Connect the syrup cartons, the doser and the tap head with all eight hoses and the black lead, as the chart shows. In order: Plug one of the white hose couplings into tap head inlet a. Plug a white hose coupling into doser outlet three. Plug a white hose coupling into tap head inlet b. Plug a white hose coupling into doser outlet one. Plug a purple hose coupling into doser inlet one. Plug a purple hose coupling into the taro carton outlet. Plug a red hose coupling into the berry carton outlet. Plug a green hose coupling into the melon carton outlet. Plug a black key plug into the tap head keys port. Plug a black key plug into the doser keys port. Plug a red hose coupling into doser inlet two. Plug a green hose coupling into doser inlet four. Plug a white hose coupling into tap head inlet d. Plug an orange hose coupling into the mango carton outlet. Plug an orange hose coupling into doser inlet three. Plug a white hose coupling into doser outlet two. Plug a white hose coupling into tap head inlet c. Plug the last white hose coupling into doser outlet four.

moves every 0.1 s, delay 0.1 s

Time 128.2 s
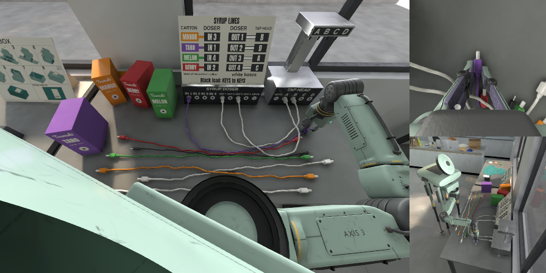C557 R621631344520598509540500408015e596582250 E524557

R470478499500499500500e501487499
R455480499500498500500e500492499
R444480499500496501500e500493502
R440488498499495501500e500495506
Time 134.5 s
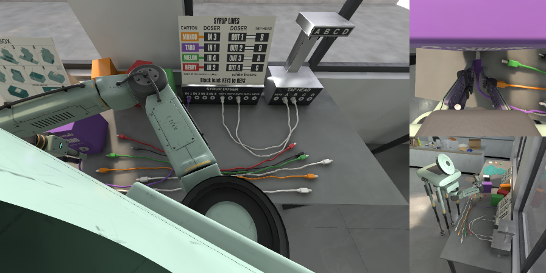C557 R378622306496598521598499521015e464561327 E524557

R499500505501500500500
R499500506
R499500507
R499501508
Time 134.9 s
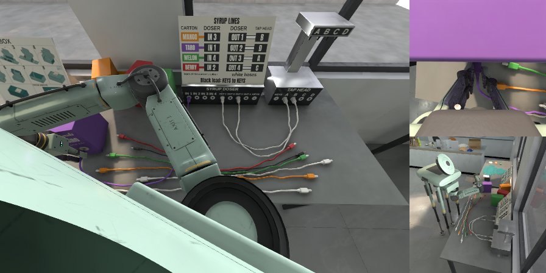C557 R377622307496598521598499521015e464561327 E524557

R499501508502501501500
R500502508
R500502509
R500502511
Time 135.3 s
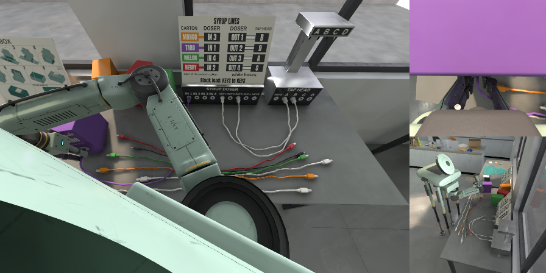C557 R377622309495598522598500521015e464561327 E524557

R499502511502501500500
R499502511
hold
hold
hold
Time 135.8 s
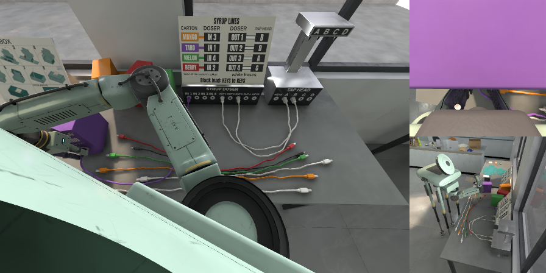C557 R377622310495597522598500522015e464562327 E524557

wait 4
R500500505501501500500
R500499503500501500500
R501499500
R501499499
R501499498
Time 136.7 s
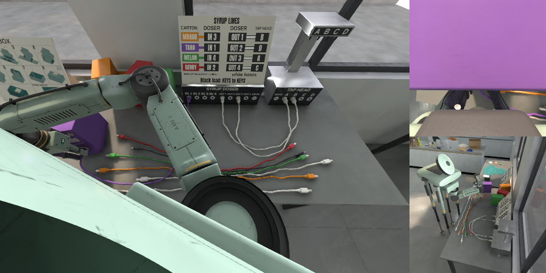C557 R377622309495598521598500521015e465562327 E524557

hold
hold
R500500500500500500500
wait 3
R500500499500500500510
hold
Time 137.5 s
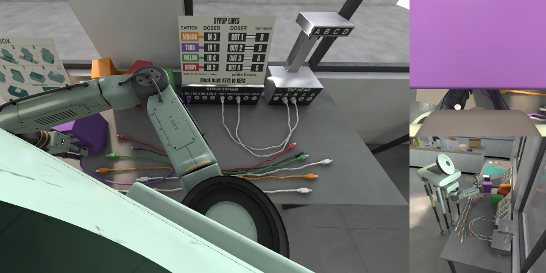C557 R377622309495598522598500521015e465562327 E524557

hold
R500500500
hold
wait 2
R501495497
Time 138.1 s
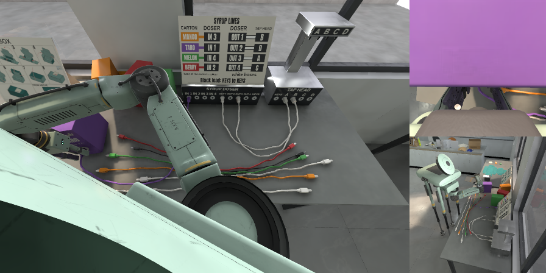C557 R377622309495598522598500521025e465562327 E524557

R502489493500500499500
R504483484
R506482476
R507486474500498500500
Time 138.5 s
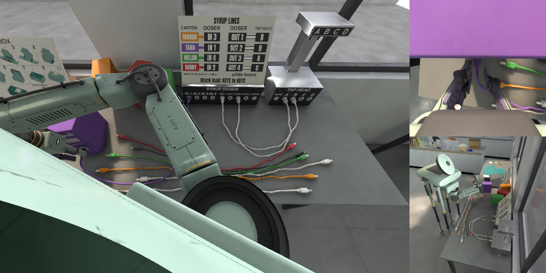C557 R378618305496598522598499521025e464560326 E524557

R510493476500494500500e501493499
R515498487500488500500e512494505
R521500500500483500500
R528502516499480499500
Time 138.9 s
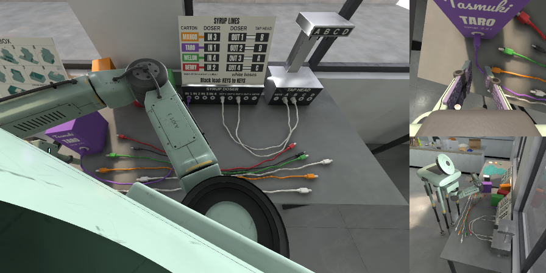C557 R383614296493597522595500531025e466557327 E524557

R533504529499478499500
R533505539499477500500
R528505543500478500500e551510514
R515503542500478499500e537507508
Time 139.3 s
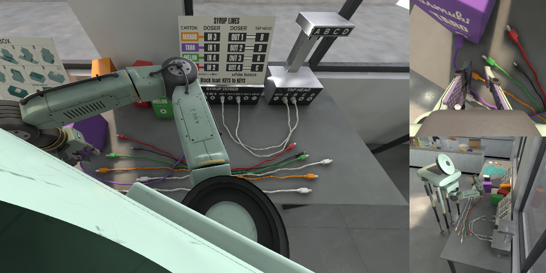C557 R396615307487598518580500560025e486561335 E524557

R504503540500477499500e525509505
R502505537500478499500e520512504
R506509536500478500500e519513503
R511510529500479500500e520511502
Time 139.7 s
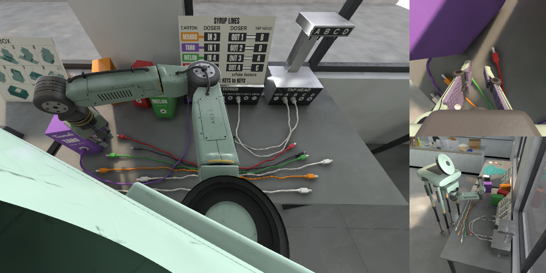C557 R400617325482598512555500584025e499565338 E524557

R513510522500482500500
R510507514501487500500
R507504509501492500500
R504503504500496500500
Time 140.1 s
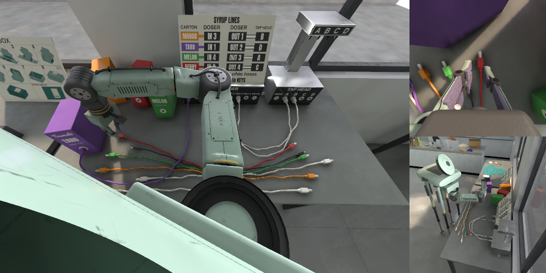C557 R405620335480598507531500595025e507569338 E524557

hold
hold
hold
hold
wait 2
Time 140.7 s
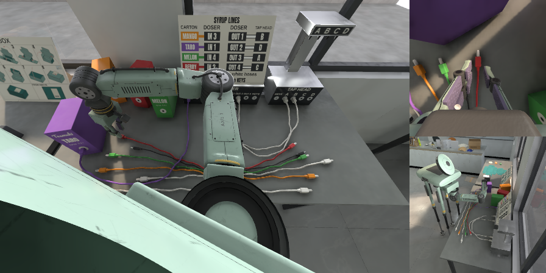C557 R406621336480598506527500596025e508570338 E524557

R500504500
R499509501
R499513501
R500514500
R500513500
